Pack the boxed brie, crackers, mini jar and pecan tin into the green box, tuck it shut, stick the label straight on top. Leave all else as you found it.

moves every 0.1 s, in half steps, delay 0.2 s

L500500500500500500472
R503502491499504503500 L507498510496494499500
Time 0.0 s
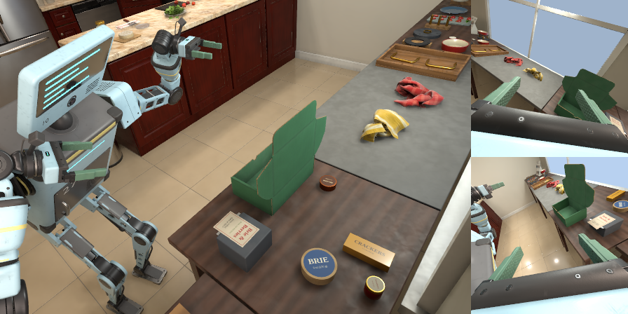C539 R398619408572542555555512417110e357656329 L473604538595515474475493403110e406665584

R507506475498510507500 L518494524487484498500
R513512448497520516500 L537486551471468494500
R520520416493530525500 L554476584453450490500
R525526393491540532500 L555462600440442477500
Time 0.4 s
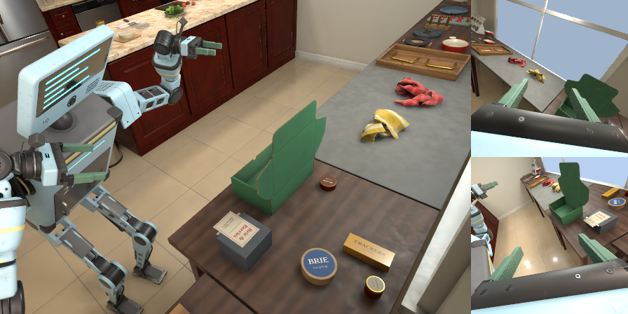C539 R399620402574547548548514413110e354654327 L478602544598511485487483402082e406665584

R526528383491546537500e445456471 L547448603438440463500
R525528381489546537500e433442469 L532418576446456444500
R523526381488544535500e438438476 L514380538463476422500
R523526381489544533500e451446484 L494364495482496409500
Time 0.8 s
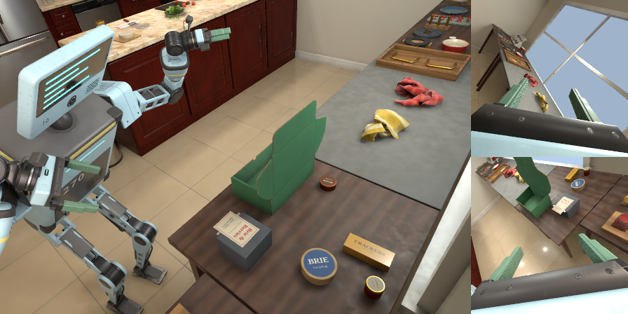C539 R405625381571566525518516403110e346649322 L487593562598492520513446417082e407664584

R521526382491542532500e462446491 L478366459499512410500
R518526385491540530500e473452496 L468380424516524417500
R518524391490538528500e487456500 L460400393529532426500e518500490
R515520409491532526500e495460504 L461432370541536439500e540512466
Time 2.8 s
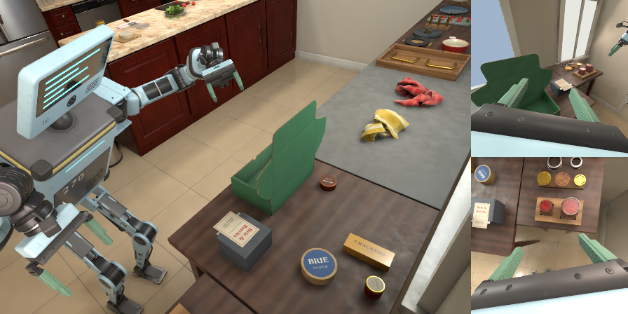C539 R412635338539591484461500408110e332627319 L485624475527537411404520479082e428645572

L480618536578510534500
L484586524565510528500
L503550501543506518500
L513524488524502509500
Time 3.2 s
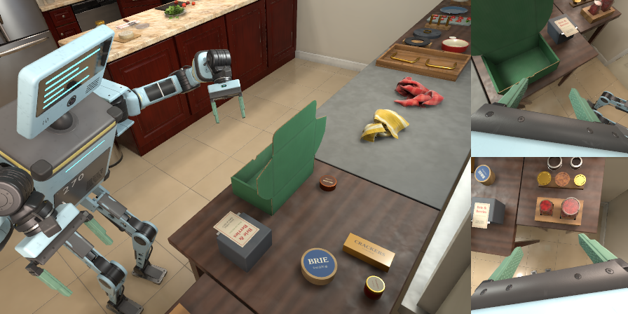C539 R412635338539591484461500408110e332627319 L483649482508582444401503490082e436643563

L507508489
L501500497503500501500
hold
hold
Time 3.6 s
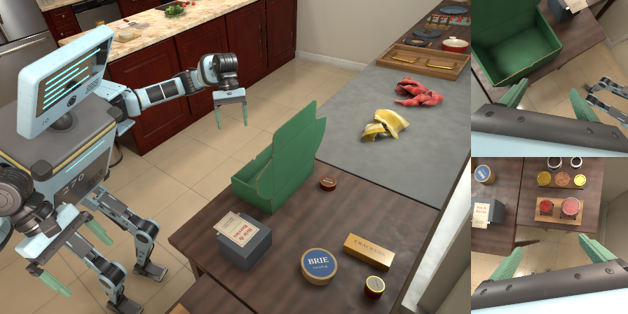C539 R412635338539591484461500408110e332627319 L484652480504588453400500491082e440643556

R500500500 B502501501
B509504506
B520509514
B531514522
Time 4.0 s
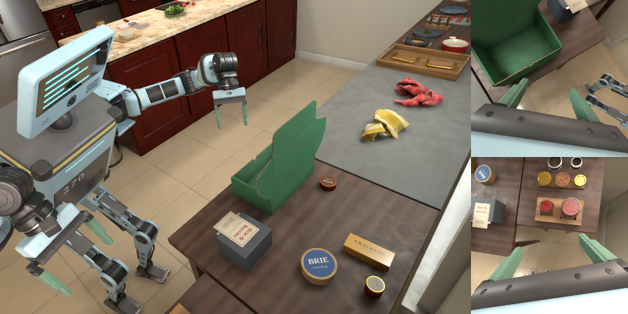C539 R414634338540590484462500408110e335627319 L485651481505588453400500491082e441643557

B540519529
L504504499500500500500 B547523534
B553525538
B557527541
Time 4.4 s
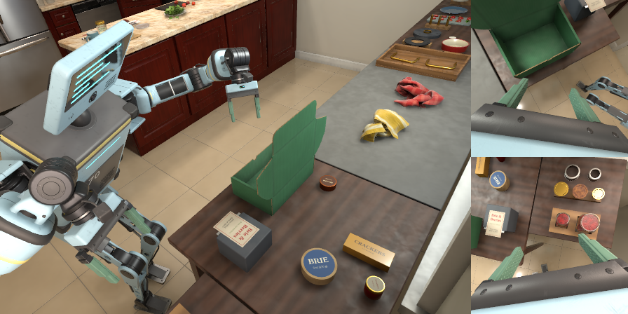C539 R438635345540591487468500405110e355627320 L499652492508588454401500484082e448643563

B559528542
B558528542
B555527540
B551525537
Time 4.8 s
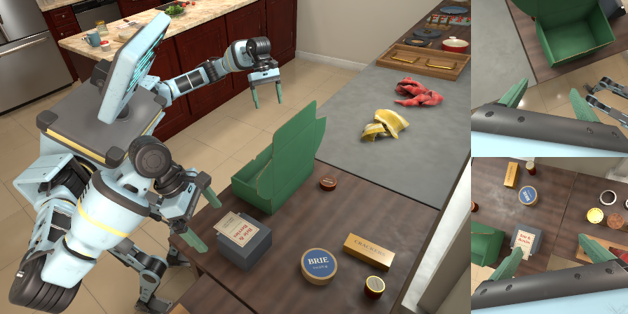C539 R480635361541591492480500402110e399627326 L522652514513588455404500472082e462643579

B544522532
B536517526
B527512519
B517507512
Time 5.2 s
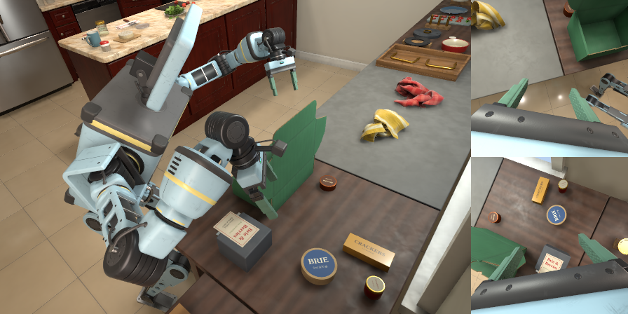C539 R516635381542591497492500400110e445627338 L541652538518588457408500461082e475643597

hold
hold
hold
hold
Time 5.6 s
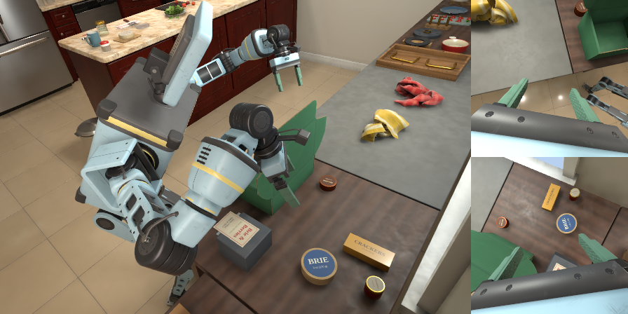C539 R523635385542591497494500400110e453627341 L544652543519588457409500459082e477643600

hold
hold
hold
R499502498
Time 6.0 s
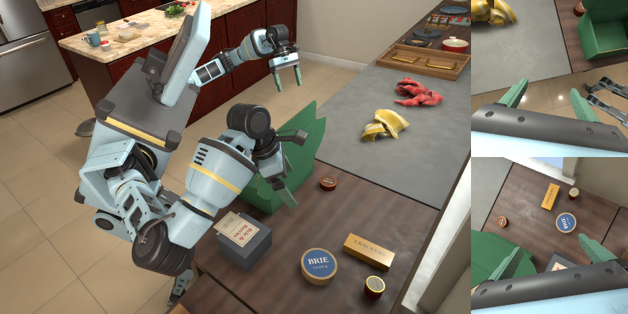C539 R522635384542591498494500400110e452627341 L543652542519588457409500459082e476643600

R505514494500504500500
R510532486500510500500
R516560472500518500500
R523586461500524500500
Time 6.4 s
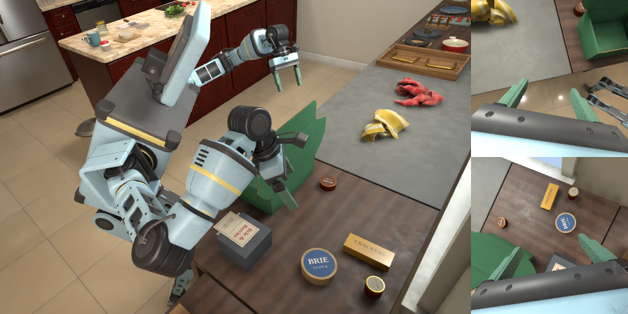C539 R523638383542591496490500400110e452629340 L543652542519588457409500459082e476643600

R530600455500528500500
R533606452498530501500
R536602453498530501500
R532592456500528500500
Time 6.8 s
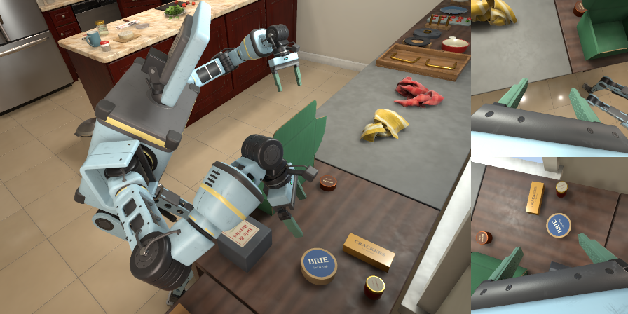C539 R529658374540591488471500404110e450637338 L543652542519588457409500459082e476643600

R522566470499520498500e500516500
R513540481499512498500
R506516492
R503508497500502500500
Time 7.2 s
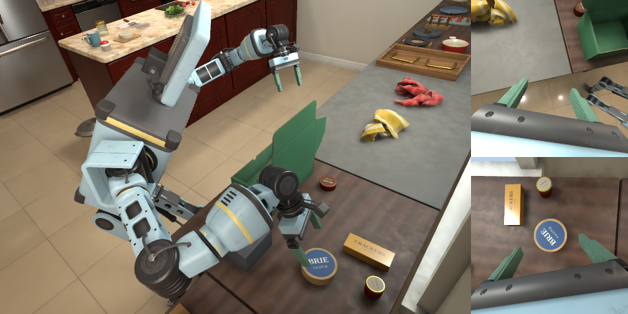C539 R535673367538591482456500410110e450642338 L543652542519588457409500459082e476643600

hold
hold
hold
R504512499500500500496
R507528496
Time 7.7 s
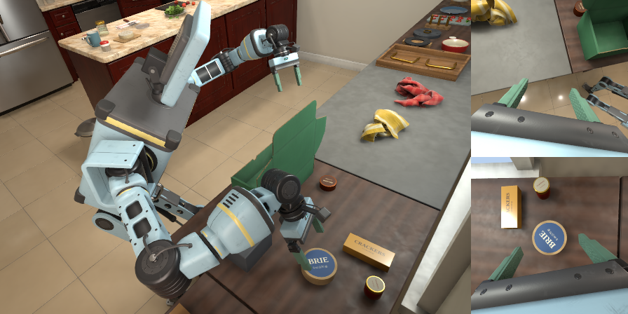C539 R535674366538591481455500411110e450642338 L543652542519588457409500459082e476643600

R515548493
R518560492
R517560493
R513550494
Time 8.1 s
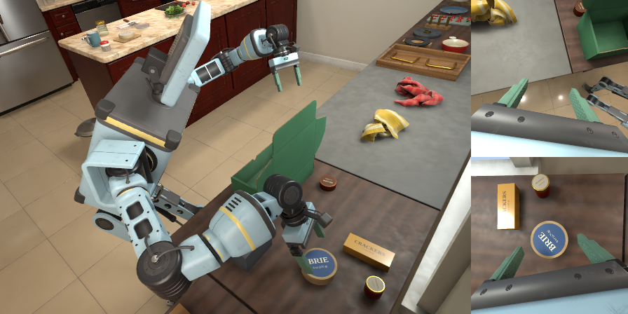C539 R538682365538591481455500411106e451646338 L543652542519588457409500459082e476643600

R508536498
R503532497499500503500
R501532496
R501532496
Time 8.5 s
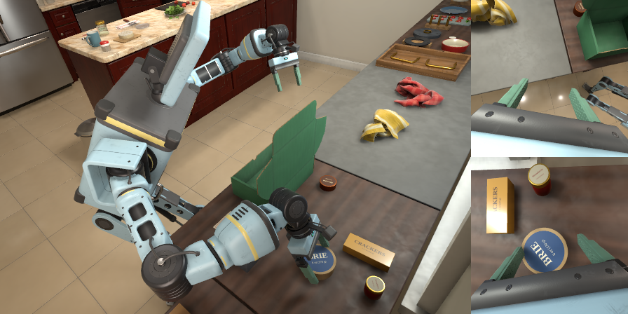C539 R540688365540590482455502411106e451648339 L543652542520588457409500459082e476642600

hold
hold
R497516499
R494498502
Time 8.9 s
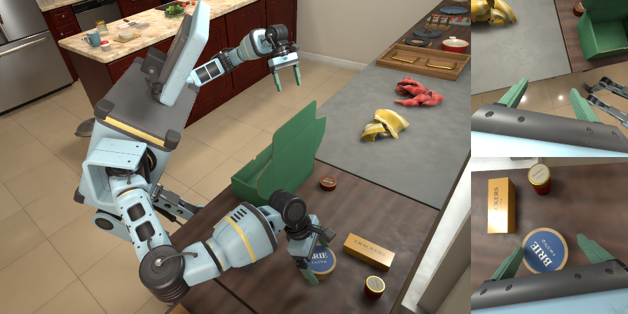C539 R540689365541590484456504410105e450648338 L543652542520588457409500459082e476643600

R496474508494502508500
R504450511496504508500
R526442515501508508500e546470527
R550454518503512510468
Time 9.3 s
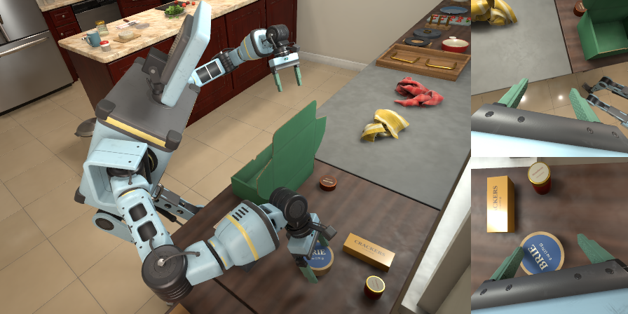C539 R540687365538591483455502411106e451647339 L544652542519588457409500459082e476643600

R582464520502514508500
R602474524501516504500
R605480526500516500500
R596488526497512499500
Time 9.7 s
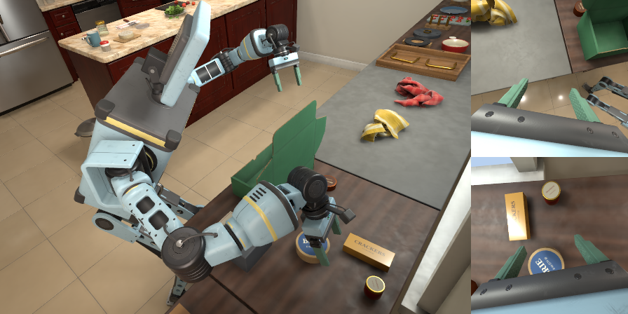C539 R553676370530594481447500415080e470641353 L543652542519588457409500459082e476643600

R573492519497508499500
R548496512499506498500
R526496502
R511498501
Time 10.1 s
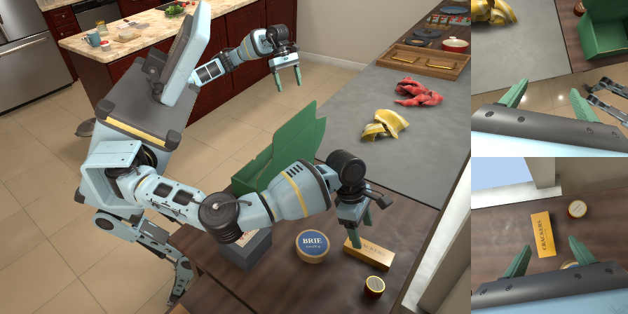C539 R571673375528594479440499420074e483637371 L543652542519588457409500459082e476643600

R504500499
hold
hold
R502514499500500500487
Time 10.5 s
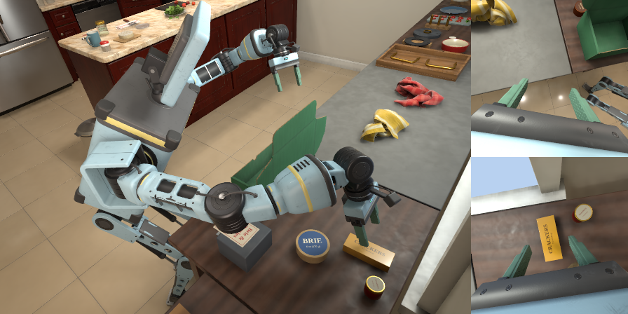C539 R573673375528593478439500421074e484637372 L543652542519588457409500459082e476643600

R504532499
R508552498
R511564496
R509564495
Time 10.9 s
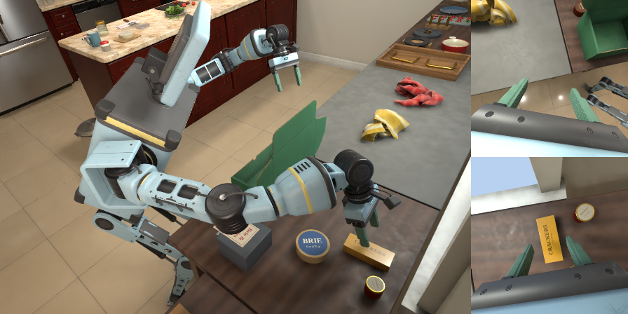C539 R574677375528593478439500421061e484640373 L543652542519588457409500459082e476643600

R506552494
R505538494
R505526496
R501514497
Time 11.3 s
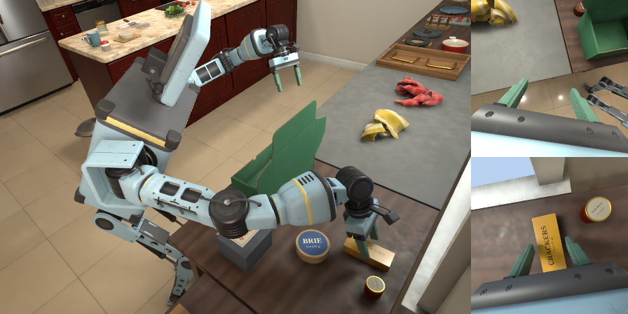C539 R576690374528593478439500421061e484645374 L543652542519588457409500459082e476643600

R500504500
hold
hold
R501500502500502500497
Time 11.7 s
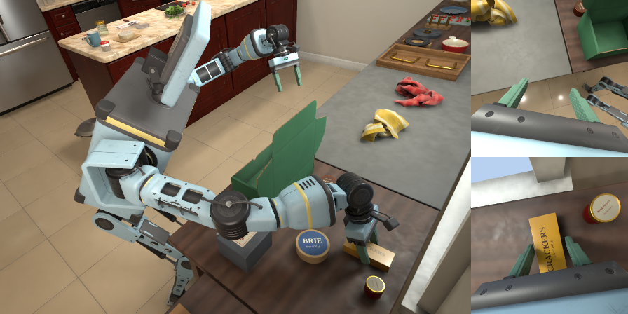C539 R576692373528593478439500421061e484646374 L543652542519588457409500459082e476643600

hold
R500498500500500500497
R500498500500500500497
R500500500500500500497
R500500500500500500497
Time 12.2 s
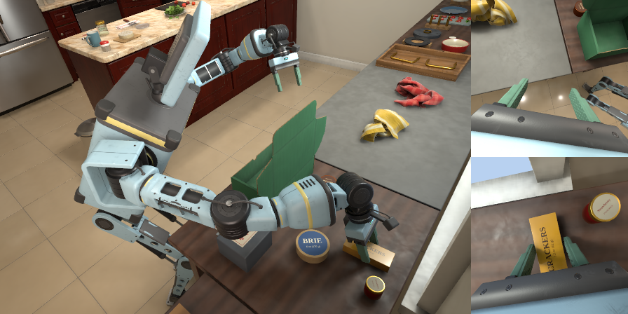C539 R576692374528593478439500421056e485646375 L543652542519588457409500459082e476643600

R500500500500500500497
R500500500500500500497
R500500500500500500497
hold
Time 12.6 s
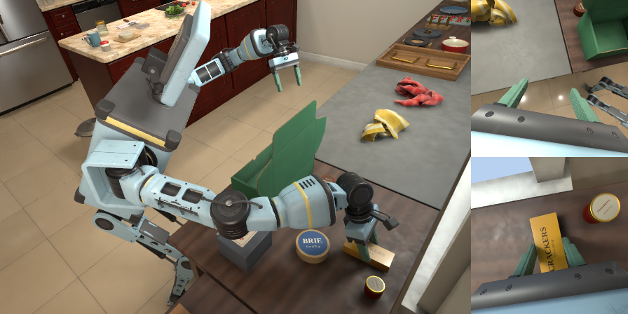C539 R576692373528593478439500421049e485646375 L543652542519588457409500459082e476643600

R497492499500500500497
R493478498
R476456497499500498497
R451434497
R429422493500498500500
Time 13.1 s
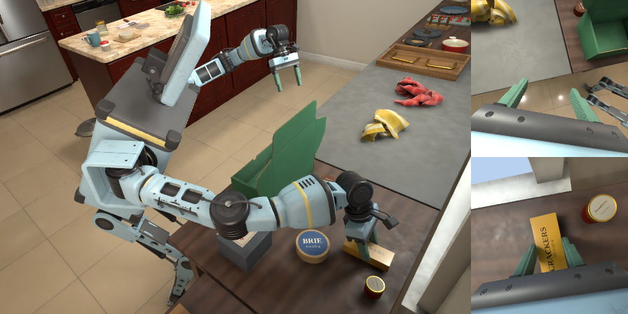C539 R576690373528593478439500421048e484645373 L543652542519588457409500459082e476643600

R415418491498498501497
R407420492498498501500
R403422491500498500500
R399424492500498500500
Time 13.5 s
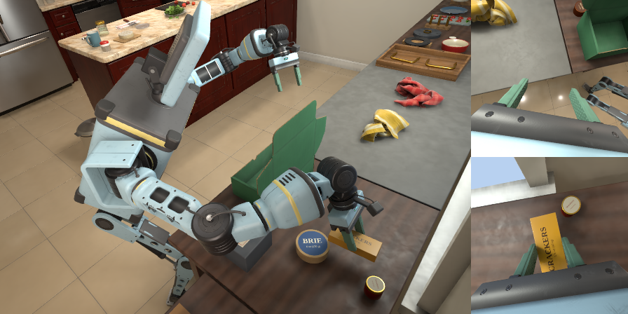C539 R559673372530593477440500420048e472639355 L543652542519588457409500459082e476643600

R396428495e440472450
R394436502e439474454
R390444510501502502500e437466459 Le502500499
R385460522503506503500e434458464
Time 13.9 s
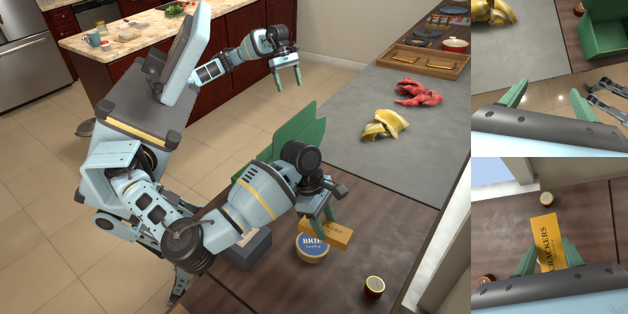C539 R540659370531592477440500420048e461635346 L543652542519588457409500459082e476642600

R381474536504508505500e439454473
R383496549504510507500e455468483
R391516560507514508500e470480491
R400530569507516508500e484482497
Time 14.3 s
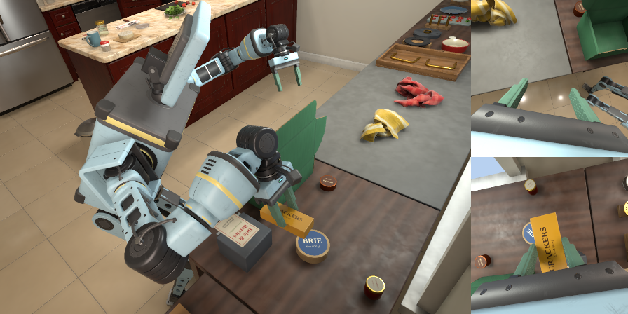C539 R513650376529593477437500422048e445626337 L543652542519588457409500459082e476642600

R409544577507516510500e503488503
R418550587509516510500
R430550596509516510500
R449540596509514510500
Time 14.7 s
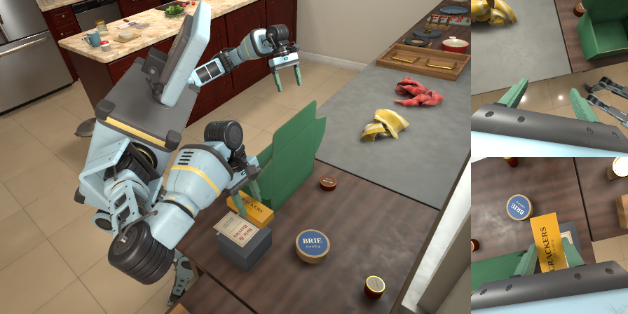C539 R494656389522595478430500429048e444624337 L543652542519588457409500459082e476642600

R473526593507508508500
R500512586506502505500e570480555
R528498581503498503500e569474564
R553490582500492500500
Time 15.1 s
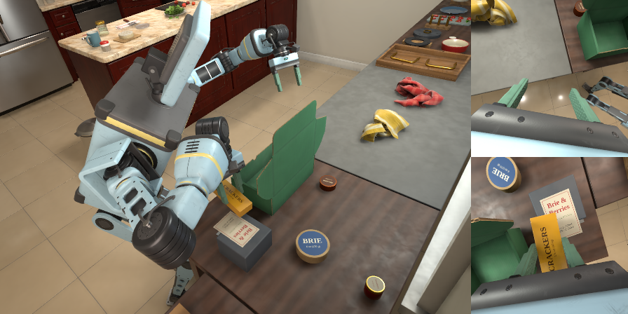C539 R483664408515597482424500436048e456622344 L543652542519588457409500459082e476642600

R570492589497486497500
R575504592494480494500
R570520587490476488500
R556528570489476487500
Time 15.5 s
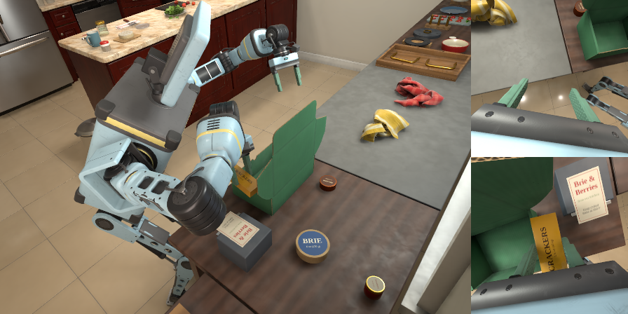C539 R495663429517597482428499430048e476617366 L543652542519588457409500459082e476642600

R535524545492482488500
R518516524495490491500
R507506510e503494510
R503502503
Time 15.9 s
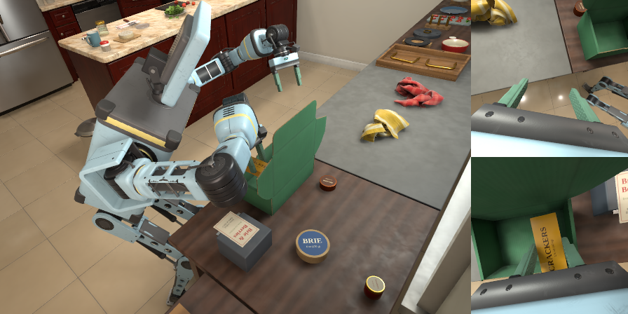C539 R505668442526594478439499421048e482618377 L543652542519588457409500459082e476642600

hold
R500500500500498500500
hold
hold
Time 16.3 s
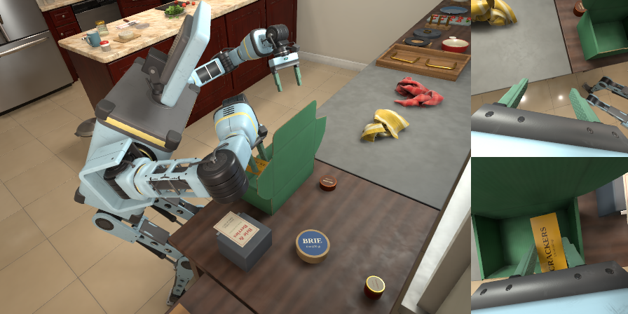C539 R506669443528593478440500420048e483617379 L543652542519588457409500459082e476642600

R504510492
R508524485500502500500
R514544477
R516558472500502500500
